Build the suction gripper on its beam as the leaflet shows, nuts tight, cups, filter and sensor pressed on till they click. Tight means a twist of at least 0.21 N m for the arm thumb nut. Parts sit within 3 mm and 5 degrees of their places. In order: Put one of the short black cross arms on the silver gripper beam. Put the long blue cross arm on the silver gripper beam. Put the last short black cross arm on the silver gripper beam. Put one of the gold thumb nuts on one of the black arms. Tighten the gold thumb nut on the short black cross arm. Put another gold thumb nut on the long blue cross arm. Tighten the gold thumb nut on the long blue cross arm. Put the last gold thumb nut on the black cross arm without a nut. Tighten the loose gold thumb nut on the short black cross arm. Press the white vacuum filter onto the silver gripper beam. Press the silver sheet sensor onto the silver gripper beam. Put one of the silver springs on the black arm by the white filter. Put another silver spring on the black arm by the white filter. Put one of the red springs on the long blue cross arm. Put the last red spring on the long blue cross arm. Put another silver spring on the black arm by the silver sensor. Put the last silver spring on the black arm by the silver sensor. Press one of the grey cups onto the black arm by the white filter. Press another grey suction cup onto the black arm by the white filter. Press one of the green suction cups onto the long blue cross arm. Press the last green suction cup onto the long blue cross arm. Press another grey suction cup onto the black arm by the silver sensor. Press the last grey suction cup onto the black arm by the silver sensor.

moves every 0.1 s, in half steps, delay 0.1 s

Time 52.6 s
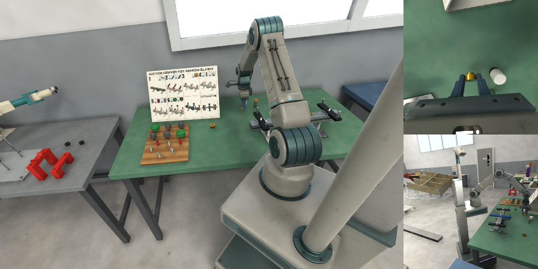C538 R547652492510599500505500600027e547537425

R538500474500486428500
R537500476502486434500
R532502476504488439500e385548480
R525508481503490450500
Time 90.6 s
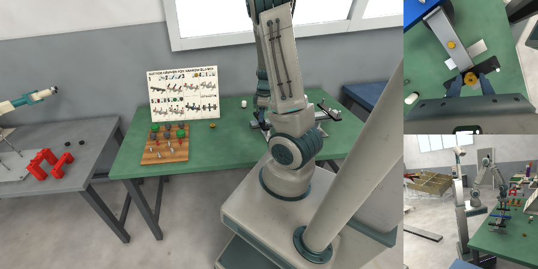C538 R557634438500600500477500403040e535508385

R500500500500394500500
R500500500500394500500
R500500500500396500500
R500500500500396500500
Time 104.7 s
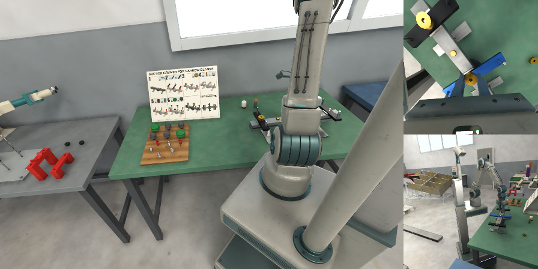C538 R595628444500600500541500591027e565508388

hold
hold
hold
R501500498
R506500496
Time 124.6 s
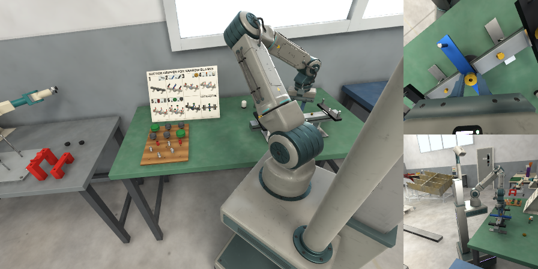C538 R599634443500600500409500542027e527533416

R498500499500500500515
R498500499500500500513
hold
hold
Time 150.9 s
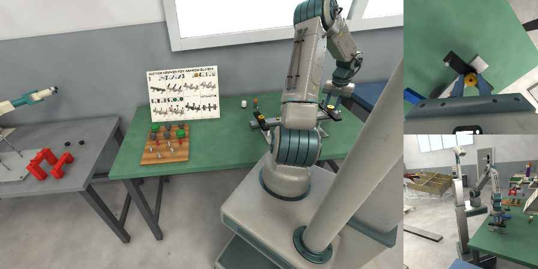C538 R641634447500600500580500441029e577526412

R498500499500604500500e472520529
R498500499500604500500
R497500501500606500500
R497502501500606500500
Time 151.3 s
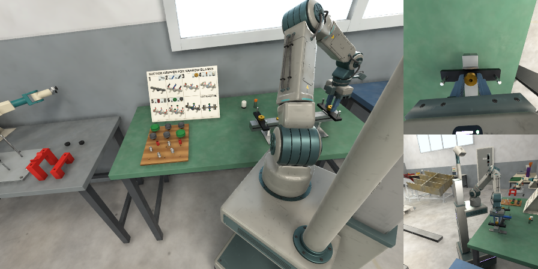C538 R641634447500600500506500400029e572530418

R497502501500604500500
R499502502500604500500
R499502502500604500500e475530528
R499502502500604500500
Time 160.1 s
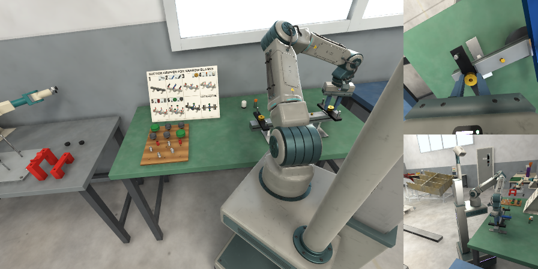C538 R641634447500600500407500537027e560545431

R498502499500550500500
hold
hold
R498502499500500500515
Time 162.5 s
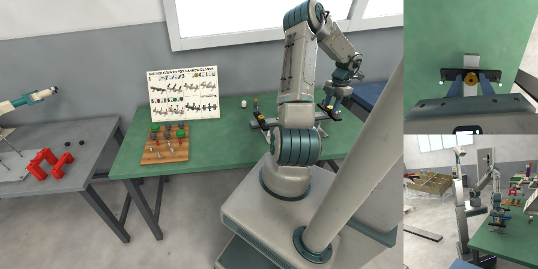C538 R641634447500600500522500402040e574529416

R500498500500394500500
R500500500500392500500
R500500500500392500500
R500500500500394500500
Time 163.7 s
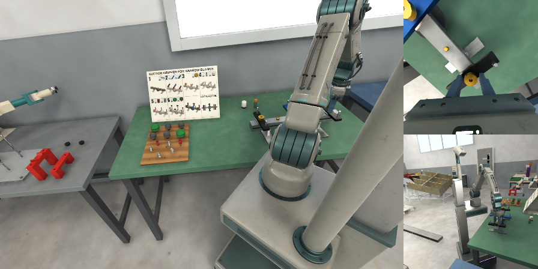C538 R641634447500600500540500592040e590522400

R500498500500430500500
R500498500500472500500
hold
R500500500500500500500
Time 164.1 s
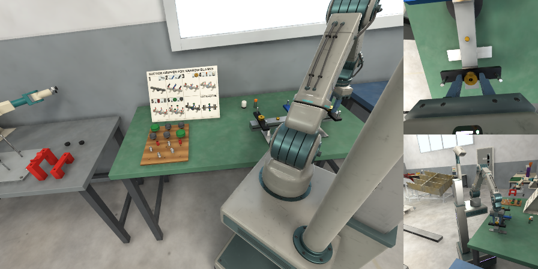C538 R641634447500600500490500599040e593521397

R500500500500500500460
hold
hold
hold
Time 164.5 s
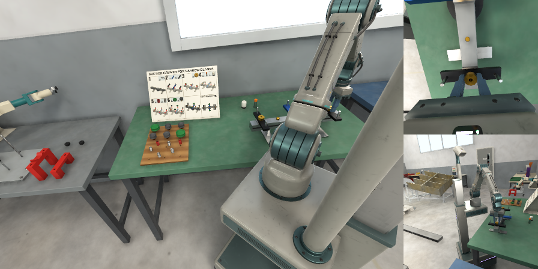C538 R641634447500600500489500599028e593521397

R500500500500504500500
R500500500500536500500
R500500500500578500500
R500500500500602500500
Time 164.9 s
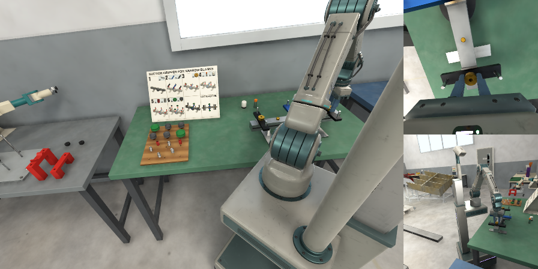C538 R641634447500600500508500600027e593521397

R500500500500606500500
R500500500500606500500
R500500500500608500500
R500500500500608500500
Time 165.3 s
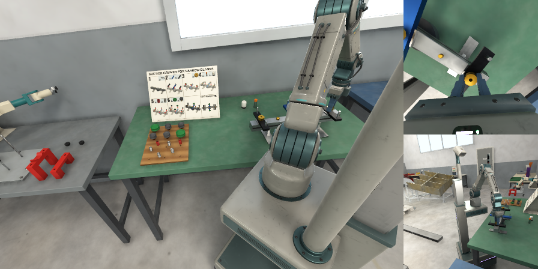C538 R641634447500600500577500564027e588522402

R499500502500606500500
R499500502500606500500e470510528
R499500502502608501500
R499500502500608500500
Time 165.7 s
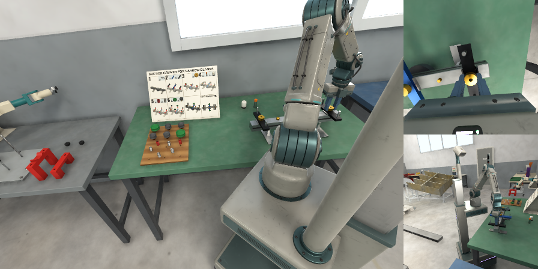C538 R641634447500600500600500499027e582524407

R502500501500606500500
R502500501500606500500
R502502501500608500500
R502502501500608500500
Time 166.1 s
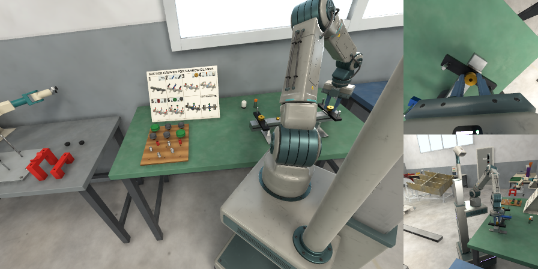C538 R641634447500600500561500421027e577527412

R502502501500606500500e471522530
R500502500500606500500
R500502500500608500500
R500502500500608500500
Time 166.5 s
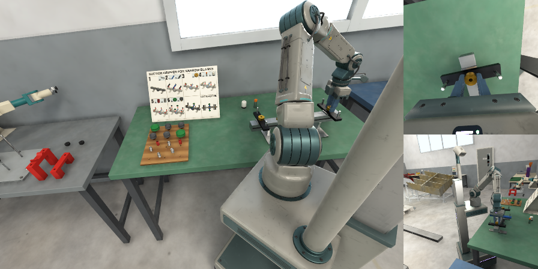C538 R641634447500600500486500401027e571531419

R500502500500608500500
R500502500500608500500
R500502500500606500500
R500502500500606500500e475534528
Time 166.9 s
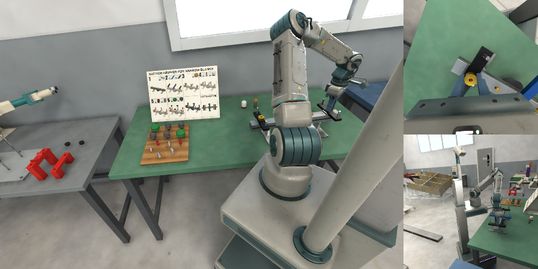C538 R641634447500600500419500442027e566536424

R500502500500608500500
R500502500500608500500
R498502499500606500500
R498502499500606500500
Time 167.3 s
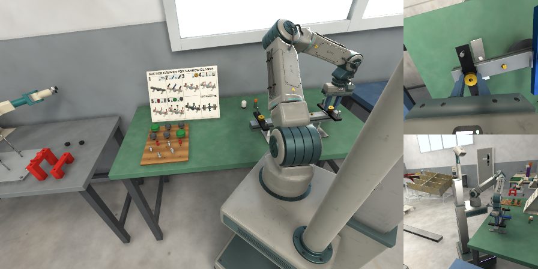C538 R641634447500600500402500518027e561543429

R498502499500604500500e482536522
R498502499500572500500
R498502499500530500500
hold
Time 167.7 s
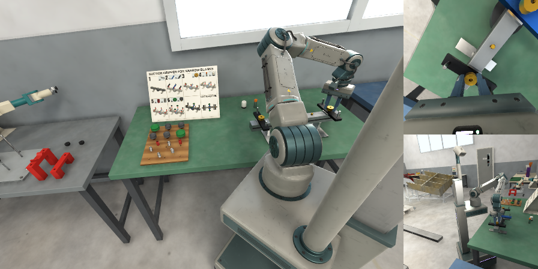C538 R642634447500600500429500570027e558549433

hold
R498502499500498500515
R498502499500498500513
hold
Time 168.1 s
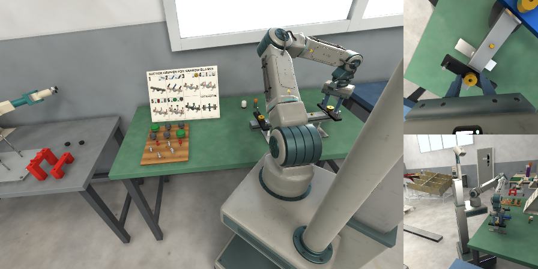C538 R641634447500600500430500572041e558550433

hold
R500498500500484500500
R500500500500442500500
R501500498500408500500
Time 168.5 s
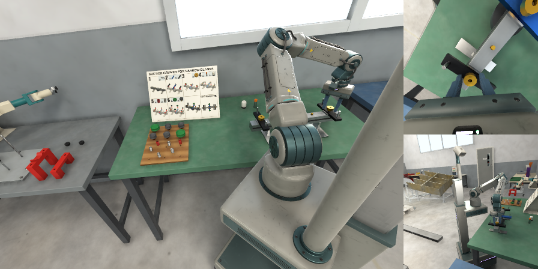C538 R641634447500600500427500568040e558549433

R501498498500396500500
R500498500500394500500e514472480
R500500500500392500500
R500500500500392500500
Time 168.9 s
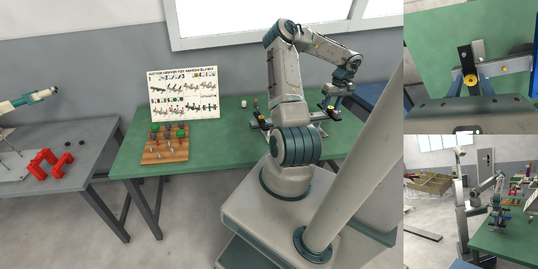C538 R641634447500600500400500492040e562542429

R500498500500394500500
R500498500500394500500
R500500500500392500500
R500500500500392500500e521476477
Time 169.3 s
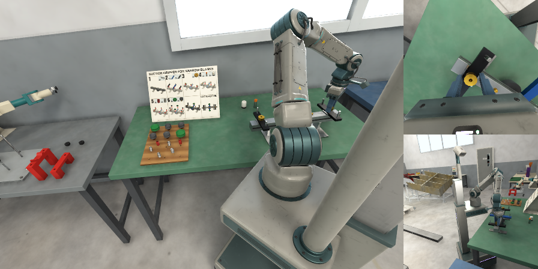C538 R641634447500600500429500430040e566536424

R500500500500394500500
R500500500500394500500
R500498500500392500500
R500498500500392500500
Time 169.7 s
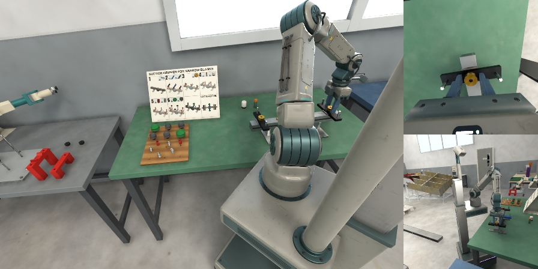C538 R641635447500600500512500401040e571531418

R500500500500394500500
R501500498500394500500
R501500498500394500500
R500500500500394500500e521488479
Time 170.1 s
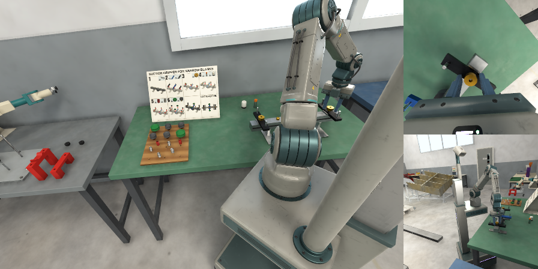C538 R641634447500600500580500439040e577526412

R500500500500394500500
R500500500500392500500
R501498498500392500500
R500498500500394500500
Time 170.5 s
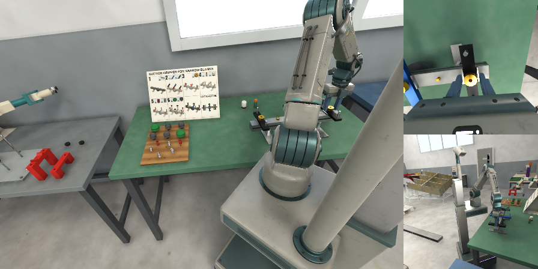C538 R641635447500600500599500515040e583524407

R499500502500394500500
R500500500500394500500
R501500498500394500500
R500500500500394500500
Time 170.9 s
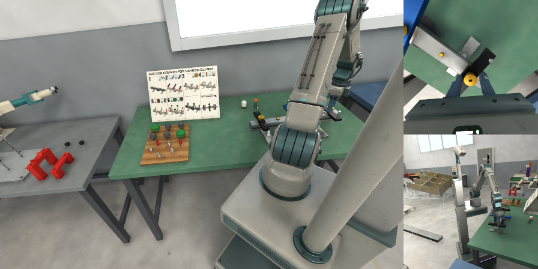C538 R641634447500600500566500575040e588522402

R500500500500392500500
R500500500500410500500
R500498500500452500500
R500498500502486501500
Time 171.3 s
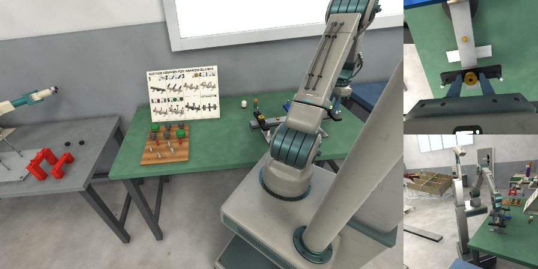C538 R642634447500600499496501600040e593521397

hold
R501500498500500500500
R498500499500500500460
hold
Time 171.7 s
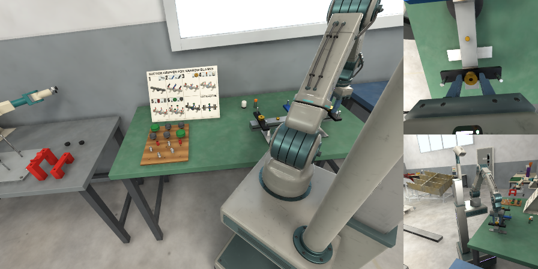C538 R642634447500600500490500599040e594521396

R500500500
hold
R500500500500516500500
R500500500500558500500
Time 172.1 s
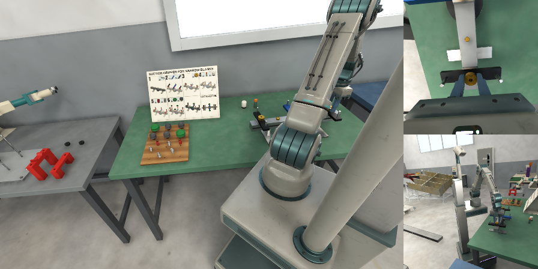C538 R641634447500600500490500599028e594521396

R500500500500594500500
R500500500500606500500e469504527
R500500500500606500500
R500500500500606500500
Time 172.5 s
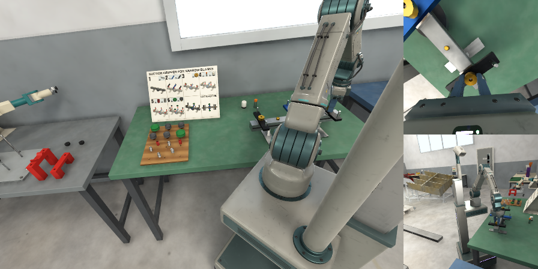C538 R641634447500600500555500583027e590522400

R499500502500606500500
R499500502500608500500
R499500502500608500500
R501500503500606500500
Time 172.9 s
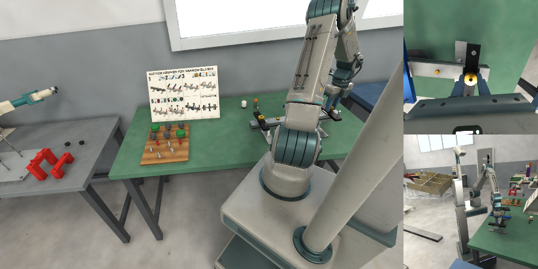C538 R641634447500600500598500518027e584523405

R501500503500606500500
R501500503500606500500
R501500503500608500500
R501502503500608500500
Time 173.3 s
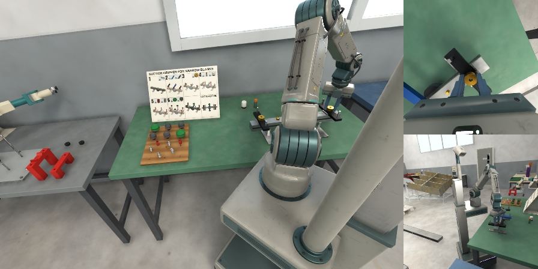C538 R641634447500600500587500451027e578525410

R502502501500606500500e473522531
R502502501502606501500
R502502501502608501500
R502502501502608501500
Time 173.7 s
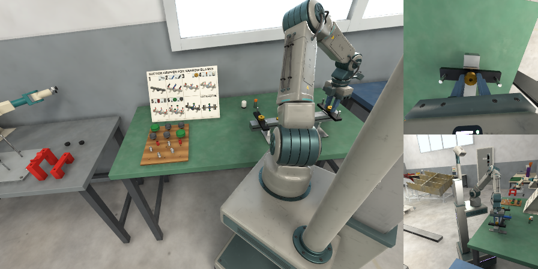C538 R641634447500600500525500403027e573529416

R502502501502606501500
R502502501500606500500
R502502501500608500500e474530530
R500502500500608500500
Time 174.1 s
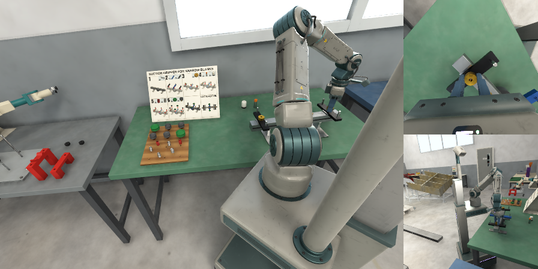C538 R641634447500600500440500420027e568534422

R501502498500608500500
R501502498500606500500
R501502498500606500500e479534525
R501502498500608500500
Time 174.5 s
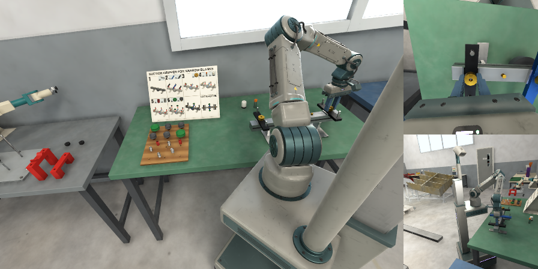C538 R641634447500600500401500488027e563541427

R499502497500608500500
R499502497500606500500
R498502499500590500500e487532518
R498502499500550500500
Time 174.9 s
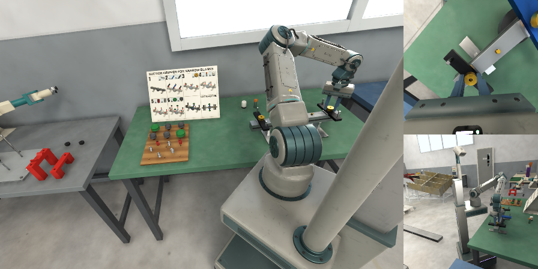C538 R642634447500600500421500562027e559547432

R498502499500516500500
hold
hold
R498502499500500500515
R498502499500500500513
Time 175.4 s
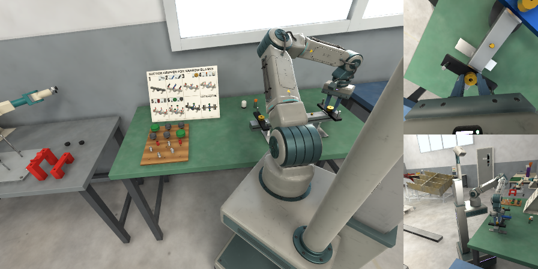C538 R642634447500600500431500572027e558550434

hold
hold
R500498500500482500500
R500498500500442500500
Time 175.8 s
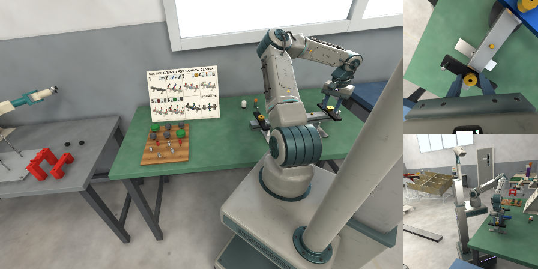C538 R641635447500600500431500572040e558550434

R501500498500408500500
R501500498500394500500e515470483
R500500500500392500500
R499500502500394500500
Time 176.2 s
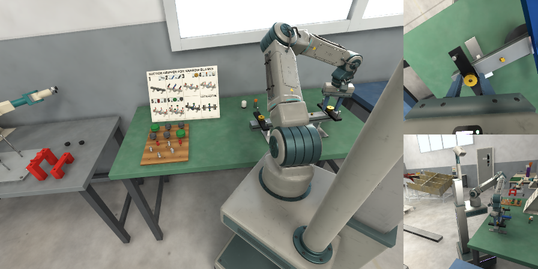C538 R641635447500600500402500522040e561545430

R500498500500394500500
R501498498500392500500
R500498500500392500500e521474477
R500500500500394500500
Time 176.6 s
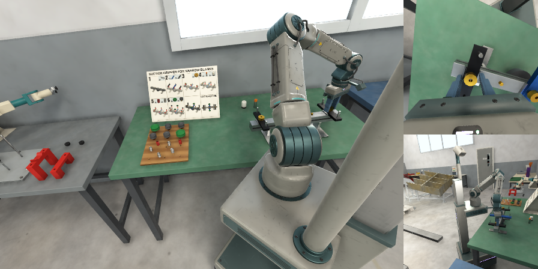C538 R641635447500600500417500445040e565538425

R500500500500394500500
R501498498500394500500
R500498500500394500500
R499500502500394500500
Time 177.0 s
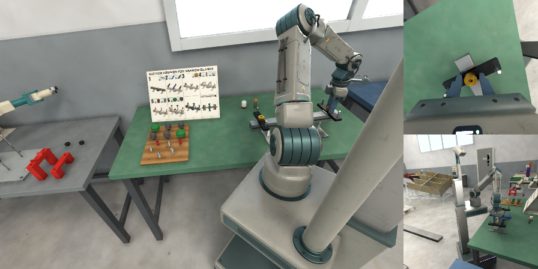C538 R642635447500600500481500402040e570532420

R500500500500392500500
R501500498500392500500e523484476
R501500498500394500500
R500498500500394500500
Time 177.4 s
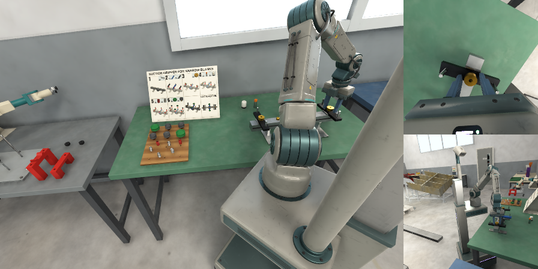C538 R641635447500600500558500418040e575528414

R500498500500394500500
R500500500500394500500
R500500500500394500500
R502498501500392500500
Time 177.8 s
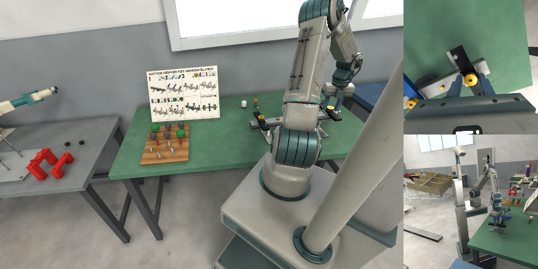C538 R641635447500600500599500484040e581525408

R500500500500392500500
R500500500500394500500
R500500500500394500500
R500500500501394498500
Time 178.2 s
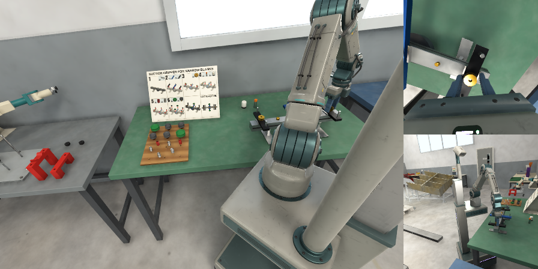C538 R641635447500600500580500560040e587523403

R500500500500394500500
R499500497500394500500
R501500498500410500500
R500500500500450500500
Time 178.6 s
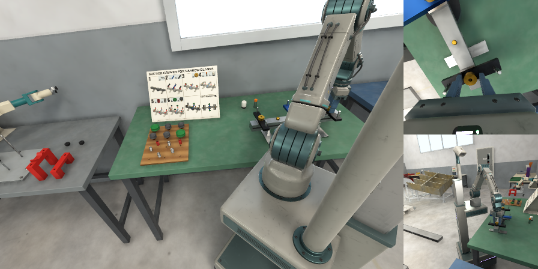C538 R642635447500600500522500597040e592522398

hold
hold
hold
R500498500500500500460
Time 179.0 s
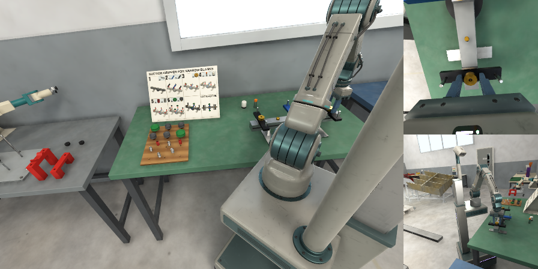C538 R641635447500600500490500600040e594522397

hold
R500500500
hold
R500500500500518500500e489498508
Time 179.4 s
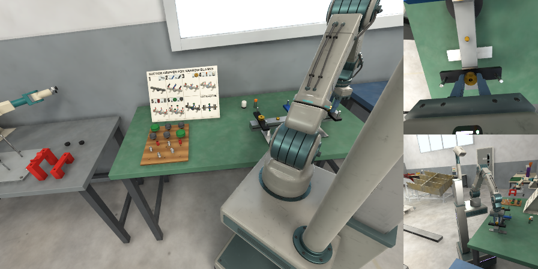C538 R642635447500600500490500600028e594522397

R500500500500560500500
R498500499500596500500
R498500499500610500500
R499500502500612500500
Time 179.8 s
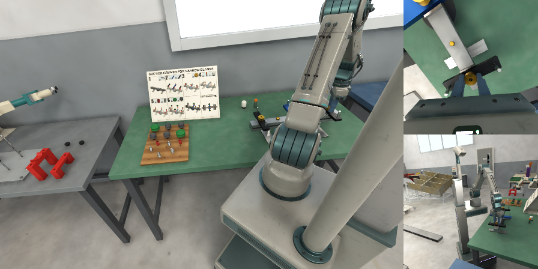C538 R642635447500600500539500592027e591522400

R499500502500612500500
R499500502500610500500
R499500502500610500500
R501500503500612500500
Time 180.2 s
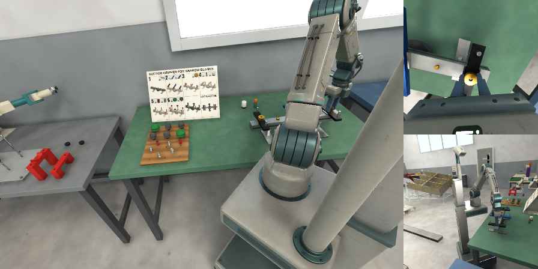C538 R641635447500600500595500533027e585523404

R501500503500612500500
R501500503500612500500e469516531
R503500504500612500500
R503500504500610500500
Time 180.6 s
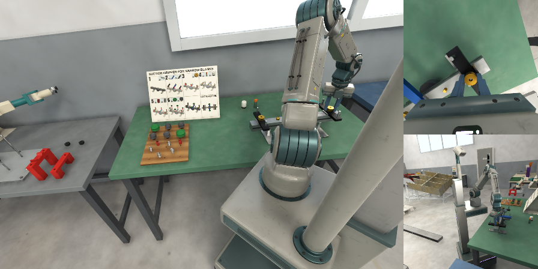C538 R641635447500600500587500451027e579525410

R503500504500610500500
R503500504500612500500
R504500502500612500500
R504500502500612500500
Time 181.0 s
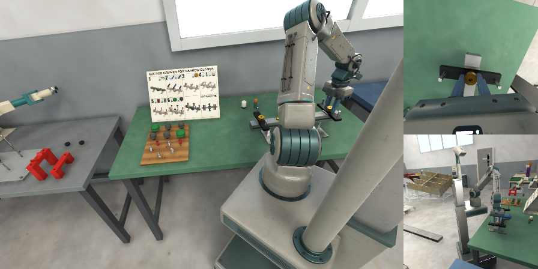C538 R641635447500600500533500406027e573529416

R504500502500612500500
R504500500500600500500e475528528
R503500499500574500500
R503500499500552500500
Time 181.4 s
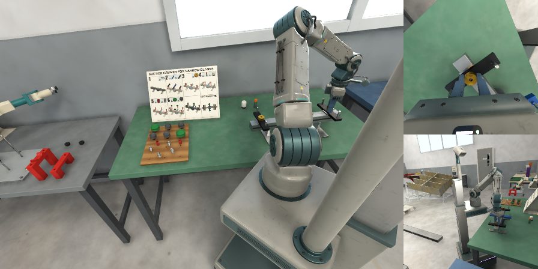C538 R641635447500600500449500414027e568534422

R503500499500544500500
R503500499500542500500
R503500499500540500500
R503500499500540500500
